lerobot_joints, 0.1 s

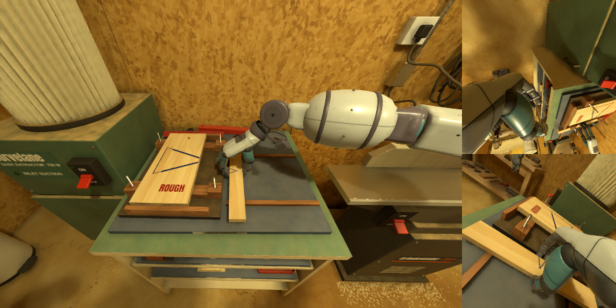R joints 125 44 -96 109 107 -52 -33, 664 -19 835, 0 0 -100, 0 100 0, 44, tips 21 26 153, 30 90 154, 5 90 154. L joints 109 139 -98 130 146 -60 83, 297 474 912, 51 -86 0, 0 0 100, 45, tips 21 -25 153, 30 -90 154, 6 -90 155. Torso joints 301. Base. Head 0 40. Camera 258 0 1260, 77 0 -64, 0 -100 0
{"right_j1.pos": 125.2, "right_j2.pos": 43.7, "right_j3.pos": -96.1, "right_j4.pos": 108.5, "right_j5.pos": 106.8, "right_j6.pos": -51.6, "right_j7.pos": -32.7, "right_grip.pos": 37, "right_thumb_x.pos": 21.5, "right_thumb_y.pos": 25.7, "right_thumb_z.pos": 153.0, "right_index_x.pos": 29.8, "right_index_y.pos": 89.5, "right_index_z.pos": 154.4, "right_middle_x.pos": 5.4, "right_middle_y.pos": 89.9, "right_middle_z.pos": 154.2, "left_j1.pos": 108.7, "left_j2.pos": 139.2, "left_j3.pos": -98.0, "left_j4.pos": 130.2, "left_j5.pos": 146.5, "left_j6.pos": -60.0, "left_j7.pos": 83.2, "left_grip.pos": 38, "left_thumb_x.pos": 21.5, "left_thumb_y.pos": -24.8, "left_thumb_z.pos": 152.7, "left_index_x.pos": 30.0, "left_index_y.pos": -90.4, "left_index_z.pos": 154.4, "left_middle_x.pos": 6.2, "left_middle_y.pos": -90.5, "left_middle_z.pos": 154.9, "t1.pos": 301.2, "forward.pos": 0.0, "left.pos": 0.0, "turn_left.pos": 0.0, "pan.pos": -0.1, "tilt.pos": 40.1}

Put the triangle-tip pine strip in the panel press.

{"right_j1.pos": 126.8, "right_j2.pos": 43.8, "right_j3.pos": -94.7, "right_j4.pos": 108.8, "right_j5.pos": 108.1, "right_j6.pos": -53.5, "right_j7.pos": -31.8, "right_grip.pos": 24, "right_thumb_x.pos": 24.4, "right_thumb_y.pos": 60.3, "right_thumb_z.pos": 142.9, "right_index_x.pos": 29.6, "right_index_y.pos": 67.0, "right_index_z.pos": 148.5, "right_middle_x.pos": 5.7, "right_middle_y.pos": 76.4, "right_middle_z.pos": 150.3, "left_j1.pos": 108.7, "left_j2.pos": 139.2, "left_j3.pos": -98.1, "left_j4.pos": 130.2, "left_j5.pos": 146.5, "left_j6.pos": -60.0, "left_j7.pos": 83.1, "left_grip.pos": 38, "left_thumb_x.pos": 21.5, "left_thumb_y.pos": -24.8, "left_thumb_z.pos": 152.7, "left_index_x.pos": 30.1, "left_index_y.pos": -90.9, "left_index_z.pos": 154.7, "left_middle_x.pos": 6.2, "left_middle_y.pos": -90.8, "left_middle_z.pos": 154.4, "t1.pos": 301.6, "forward.pos": 0.0, "left.pos": 0.1, "turn_left.pos": 0.0, "pan.pos": -0.1, "tilt.pos": 40.1}
